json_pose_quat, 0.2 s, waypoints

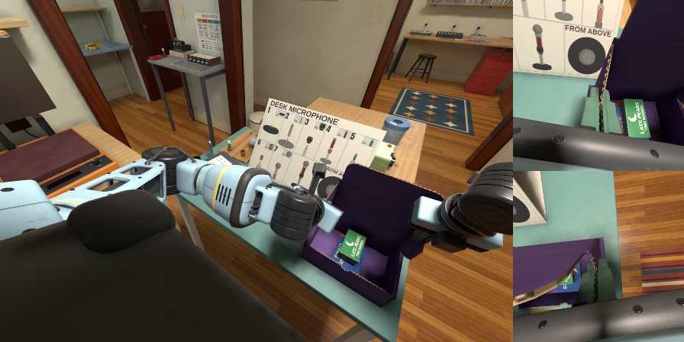R 544 -96 984, 32 3 -95, 14 -99 2, 2. L 521 109 964, 80 -9 -60, -12 -99 -1, 2. Base. Head 37 42. Camera 149 51 1380, 59 45 -67, 61 -80 0
{"right": {"position": [0.544, -0.096, 0.984], "rotation": [0.004, -0.984, -0.071, -0.165], "gripper": 0.002}, "left": {"position": [0.521, 0.109, 0.964], "rotation": [0.020, 0.892, -0.057, 0.449], "gripper": 0.002}, "base": [0.000, 0.000, 0.000], "head": [0.651, 0.736]}

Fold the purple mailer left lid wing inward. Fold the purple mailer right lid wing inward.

{"right": {"position": [0.534, -0.087, 0.977], "rotation": [0.008, -0.979, -0.008, -0.202], "gripper": 0.000}, "left": {"position": [0.512, 0.097, 0.958], "rotation": [0.006, 0.875, 0.000, 0.484], "gripper": 0.000}}
